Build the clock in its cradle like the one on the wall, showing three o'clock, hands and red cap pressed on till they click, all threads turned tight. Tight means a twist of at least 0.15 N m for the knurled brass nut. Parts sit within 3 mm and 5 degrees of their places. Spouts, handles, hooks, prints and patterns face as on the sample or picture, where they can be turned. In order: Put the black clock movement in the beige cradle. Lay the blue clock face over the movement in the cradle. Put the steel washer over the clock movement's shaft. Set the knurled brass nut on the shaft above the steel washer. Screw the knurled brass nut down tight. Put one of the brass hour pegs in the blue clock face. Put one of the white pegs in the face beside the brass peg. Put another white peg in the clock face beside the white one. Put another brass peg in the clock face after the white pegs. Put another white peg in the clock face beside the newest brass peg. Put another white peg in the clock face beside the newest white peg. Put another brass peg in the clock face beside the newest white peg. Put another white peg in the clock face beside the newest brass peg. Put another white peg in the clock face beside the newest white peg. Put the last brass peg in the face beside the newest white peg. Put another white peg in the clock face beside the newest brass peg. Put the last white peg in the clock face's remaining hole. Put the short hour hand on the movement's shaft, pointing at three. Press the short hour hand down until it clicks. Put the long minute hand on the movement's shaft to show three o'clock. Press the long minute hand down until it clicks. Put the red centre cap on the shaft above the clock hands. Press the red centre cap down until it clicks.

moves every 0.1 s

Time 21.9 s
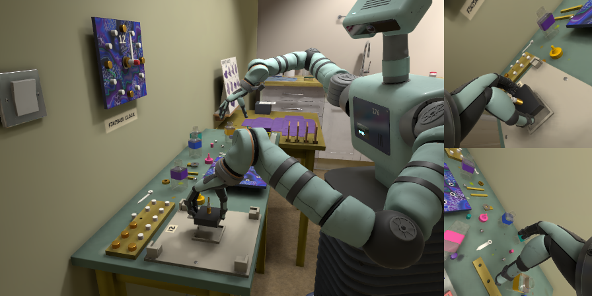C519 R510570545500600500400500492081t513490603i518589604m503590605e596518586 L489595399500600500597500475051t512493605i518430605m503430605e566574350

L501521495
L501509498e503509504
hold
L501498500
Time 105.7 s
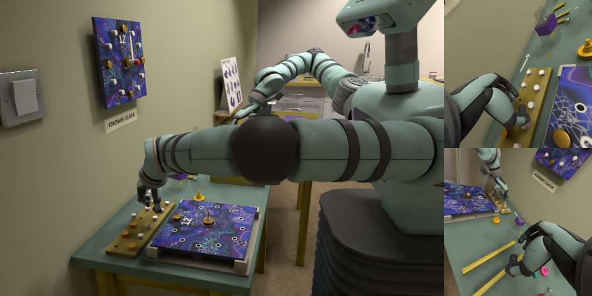C519 R515571476505597475402500480016t513519590i514560591m505536562e586516545 L450598413501600500572499430011t514477591i514445591m505464562e512533343

L467508512500491501500
L483507506500495501500
L494504501
hold
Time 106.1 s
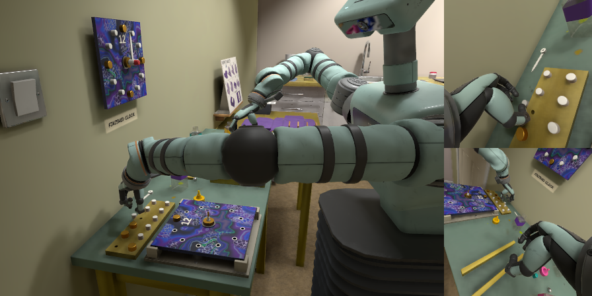C519 R515572476505597475402500480016t513519590i514560591m505536562e586516545 L440601417501600500578499437010t514477591i514445591m505464562e510539353

hold
hold
hold
hold
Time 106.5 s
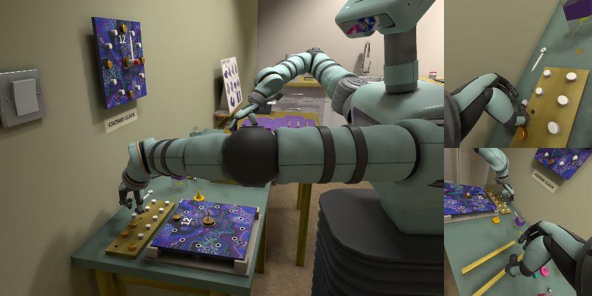C519 R515572476505597475402500480016t513519590i514560591m505536562e586516545 L439601417501600500578499437010t514477591i514445591m505464562e510539354

L501500499
L501501499500499501500
L502504499
L502505499e500503504
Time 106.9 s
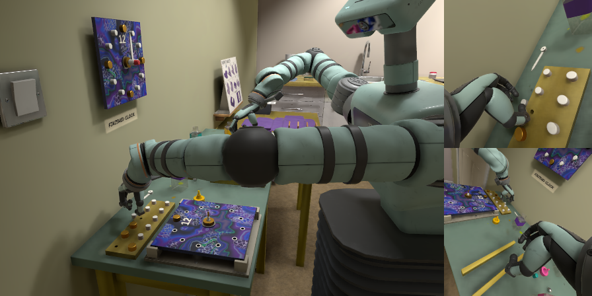C519 R515572476505597475402500480016t513519590i514560591m505536562e586516545 L439603417500600499578500438010t514477591i514445591m505464562e510539354

L501506499e500505505
L501506499e500506504
L502504499
L502501499
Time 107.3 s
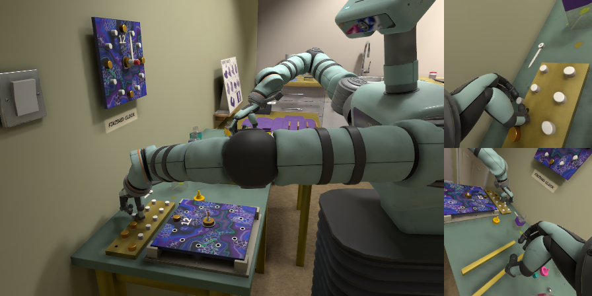C519 R515572476505597475402500480016t513519590i514560591m505536562e586516545 L439606417500600500578500438010t514477590i514445591m505464562e510540355

hold
L501500499
hold
hold
Lt500498501i500502500
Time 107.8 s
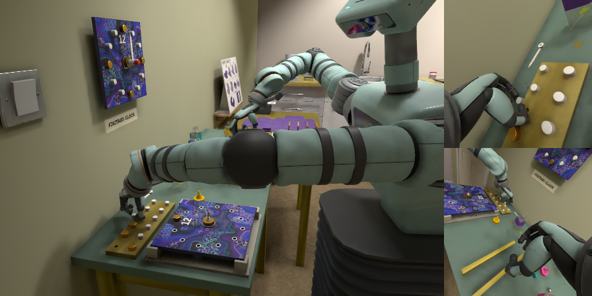C519 R515572476505597475402500480016t513519590i514560591m505536562e586516545 L439606417500600500578500438010t514477590i514445591m505464562e510541355

Lt500496500i500505500
hold
Lt500496500i500505500
Li500505500
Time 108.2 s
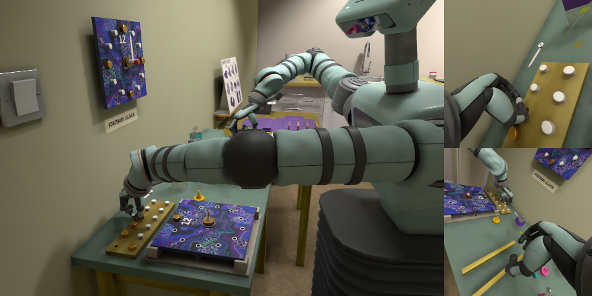C519 R515572476505597475402500480016t513519590i514560591m505536562e586516545 L439606417500600500578500438004t514473590i515449592m505464562e510541355

L501498499i500503500
L501493499t500501500i500501499
L502485499t501498499i501504497m500500498
L508473498t501494497i501507496m500500497
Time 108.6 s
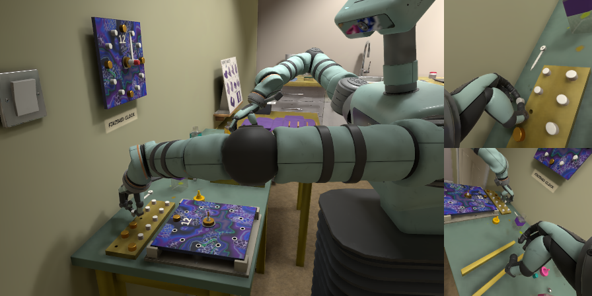C519 R515572476505597475402500480016t513519590i514560591m505536562e586516545 L440602417500600500578500438003t514473590i515451591m505464561e510539354

L515467497t501495497i501506497
L529475496t501495497m500500497
L542489494t501494497i501506497m500500497e507473476
L548496493e509474477
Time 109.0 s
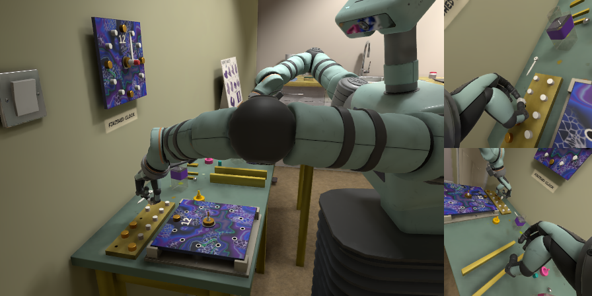C519 R515571476505597475402500480016t513519590i514560591m505536562e586516545 L453594415499600500578501438003t515473589i515452591m505464557e512527345

L549497493t500492498i501508497m500500497e509479479
L548498493e509484480
L544499493e507491484
L529503496t501492496m500500498e504497490
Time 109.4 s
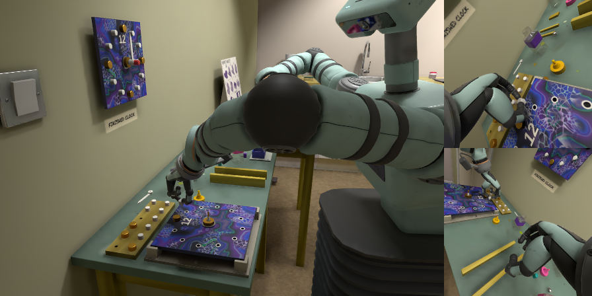C519 R515571476505597475402500480016t513519590i514560591m505536562e586516545 L472593413499600500578501438002t514473590i515452592m506464555e516519336

L515507498e500502498
L506506499
hold
Li502508495m500499499
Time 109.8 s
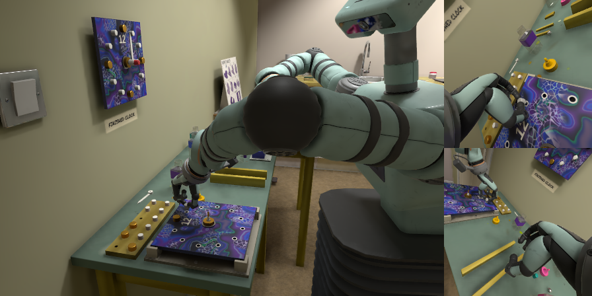C519 R515572476505597475402500480016t513519590i514560591m505536562e586516545 L474596412500600500578500438002t514472590i515452592m506464554e516519335

L502498499
hold
hold
hold
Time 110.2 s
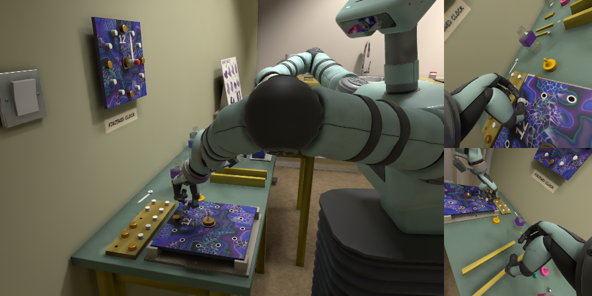C519 R515572476505597475402500480016t513519590i514560591m505536562e586516545 L475595412500600500578500438003t514473590i516452592m506463553e516519335

hold
hold
L501499499
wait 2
L501500500497500504500
L501500500494500509500
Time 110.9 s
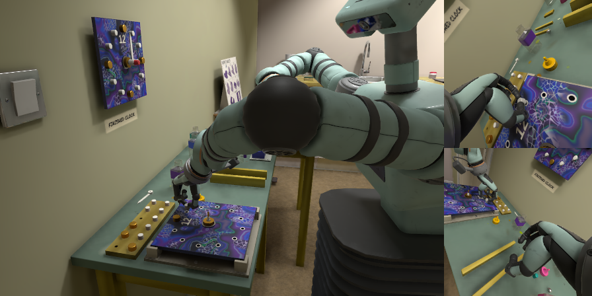C519 R515572476505597475402500480016t513519590i514560591m505536562e586516545 L474596412496600496578501438003t514473590i516452592m506463553e516519335

L500500500492500510500
L501500500493500510500
L501502500496500506500
L501503500499500502500
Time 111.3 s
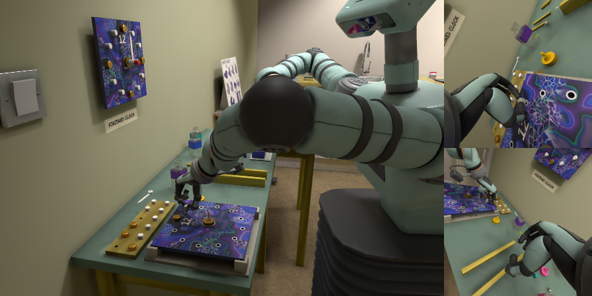C519 R515572476505597475402500480016t513519590i514560591m505536562e586516545 L474597412484598488578505438003t514473590i516452592m506463553e515520338

L501503499
L501503499
hold
hold
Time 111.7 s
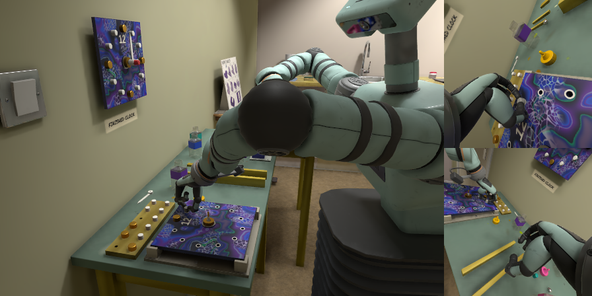C519 R515572476505597475402500480016t513519590i514560591m505536562e586516545 L474598412484598488578505438003t514473590i516452592m506463553e515521339

hold
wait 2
Lt501496498i500504498
Lt499500500i500501500
Lt500501500i500499500
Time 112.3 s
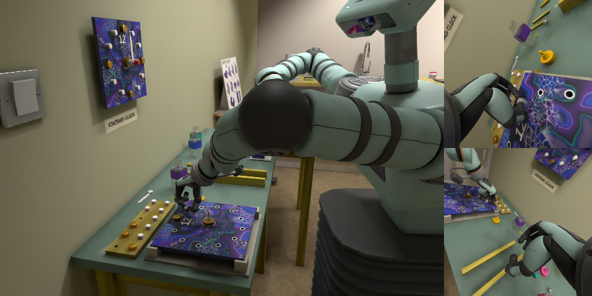C519 R515572476505597475402500480016t513519590i514560591m505536562e586516545 L474598412484598488578505438004t514473590i516452592m506463553e515521339

Lt500502500i500498500
Lt500503500i500497500
Lt500503500i500497500
Lt500504500i500496500
Lt500501501i499496500m500501504
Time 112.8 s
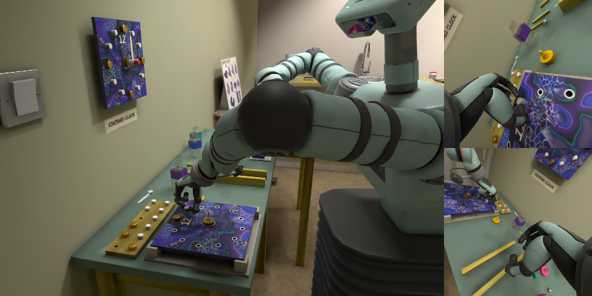C519 R515572476505597475402500480016t513519590i514560591m505536562e586516545 L474598412484598488578505438009t514477590i516448592m506463553e515521339

Lm500501506
Lm500501506
L501497499t501499500i499499500m500500505
L501496499m500500504
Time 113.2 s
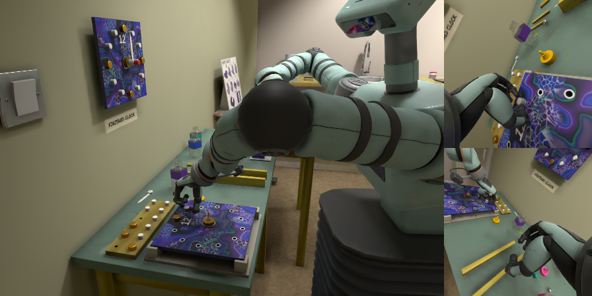C519 R515572476505597475402500480016t513519590i514560591m505536562e586516545 L474598412484598488578505438010t514477591i515445592m506464559e515521339

L501493499
L501490500
L498492501503500495500
L493497504509500486500
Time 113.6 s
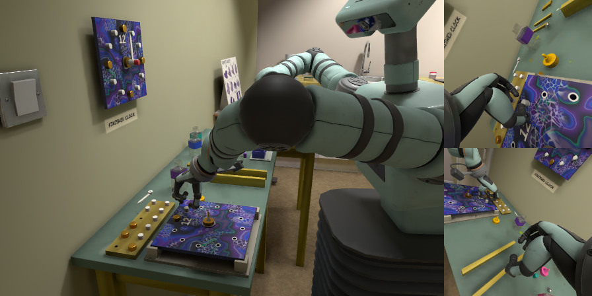C519 R515572476505597475402500480016t513519590i514560591m505536562e586516545 L473595413487599490578504438010t515477591i515445592m506464562e515519338

L491503504511499486500
L495510502
L500513500502500499500
L502512499
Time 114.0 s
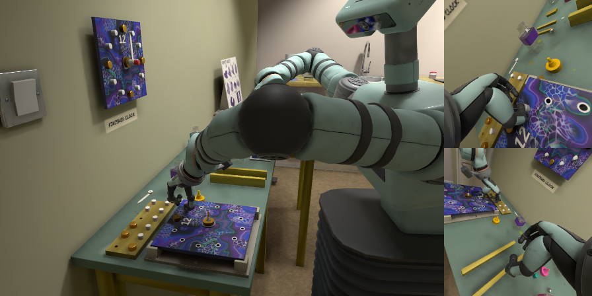C519 R515571476505597475402500480016t513519590i514560591m505536562e586516545 L471598415500600500579500438008t514475588i514445592m506464562e515522338

L501512499
Lt501503505
L499505499
L499495499t502505507e501494501
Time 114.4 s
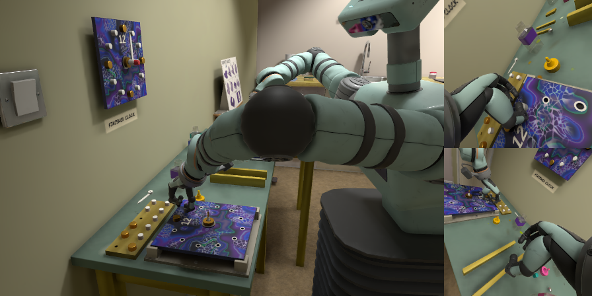C519 R516572476505597475402500480016t513519590i514560591m505536562e586516545 L472599415500600500579500438007t514474587i514445592m506464562e514523338

L498490501500502500500
L497491504500505500500t501505505
L491495512500511501500t500502502
L483501523500520501500t500499499
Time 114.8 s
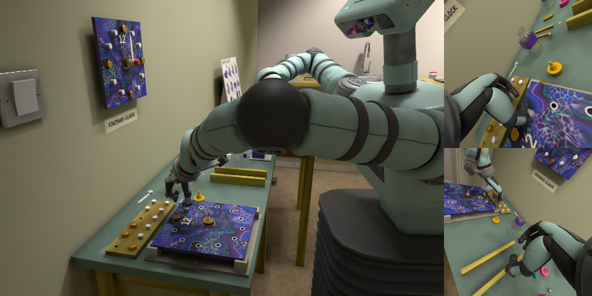C519 R515572476505597475402500480016t513519590i514560591m505536562e586517545 L469596418501600500573499431012t515479594i514445592m506464562e514521341

L477508530500524501500t499498497
L475514530501524501500t499498497
L482517522501518500500
L494516509501509500500
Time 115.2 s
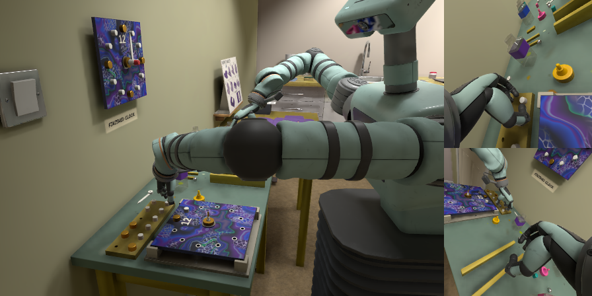C519 R515572476505597475402500480016t513519590i514560591m505536562e586516545 L459602430501600500547499412010t514477591i514445592m506464562e510537352

L501511501
L502504498
L502500498500500501500
L501499499
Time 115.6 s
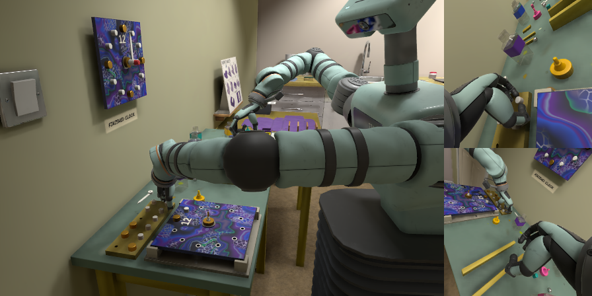C519 R515571476505597475402500480016t513519590i514560591m505536562e586516545 L459605430500600500544500410010t514477590i514445592m506464562e510540353

hold
hold
hold
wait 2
Lt501496500i501505500
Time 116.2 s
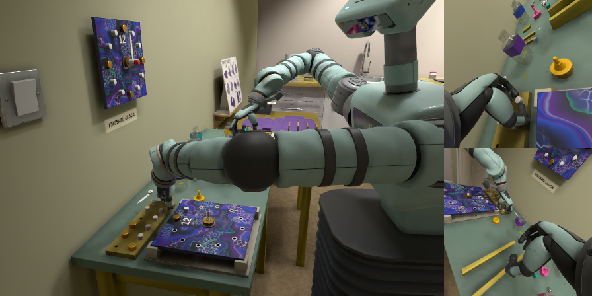C519 R515572476505597475402500480016t513519590i514560591m505536562e586516545 L459605430500600500545500410010t514477590i515445592m506464562e510540353

hold
Lt500496500i500505500
Li500505500
Lt500498500i501505500
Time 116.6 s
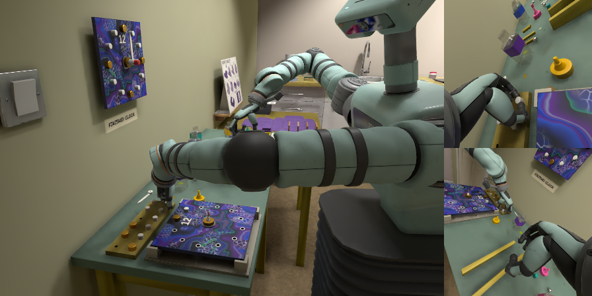C519 R515572476505597475402500480016t513519590i514560591m505536562e586516545 L459605430500600500545500410004t515473591i515450592m506464562e510540353

L502497499t500501499i500502499
L502492499t501497498i501504497m500500498
L503486498t501494496i501507495m500500497
L513481492t501493496
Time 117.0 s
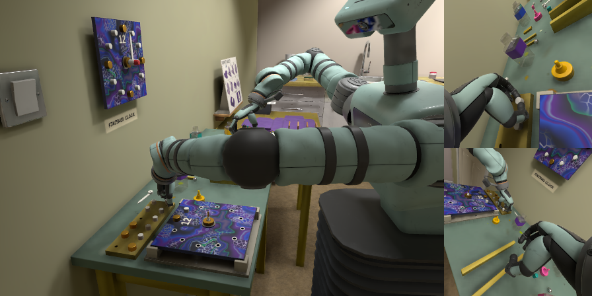C519 R515572476505597475402500480016t513519590i514560591m505536562e586516545 L459603430500600500545500410003t515473590i515452591m506464560e510538352

L526480486t501492497i502508497m500500497
L535483482m500500497e507473473
L539487479e509473473
L539488479i500508495m500500497
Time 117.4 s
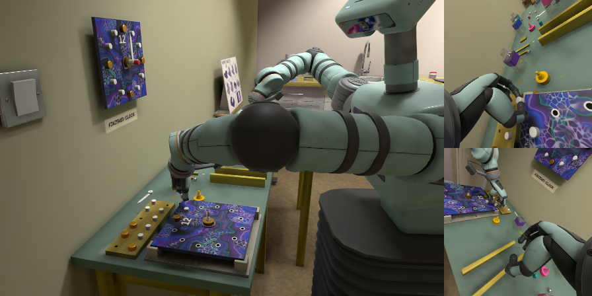C519 R515571476505597475402500480016t513519590i514560591m505536562e586516545 L472596423499600500545501411002t515473590i517452592m506464557e513526340

L536491482t501492497
L525498488
L513505494m500499498
L505504497
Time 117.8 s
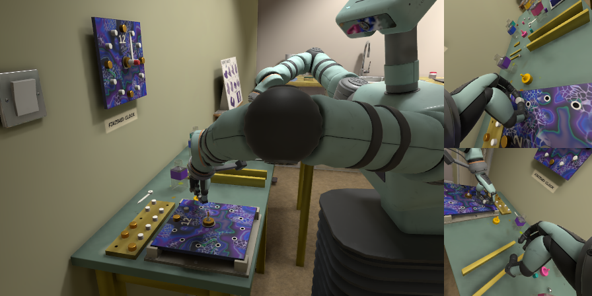C519 R515572476505597475402500480016t513519590i514560591m505536562e586516545 L483595418499600500545500410003t515473590i515452592m506463555e516522333

L502501499
hold
hold
hold
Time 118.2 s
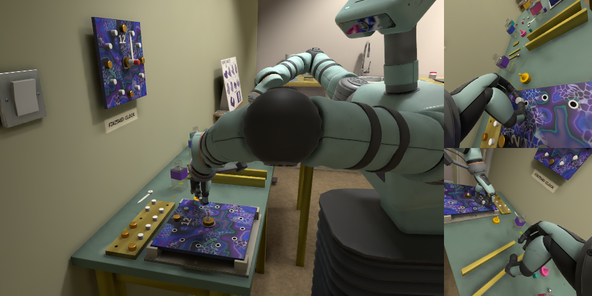C519 R515572476505597475402500480016t513519590i514560591m505536562e586516545 L483595418500600500545500410003t515473590i515452592m506463553e516522333

L500503500
L499507501
L500506501
L501504500
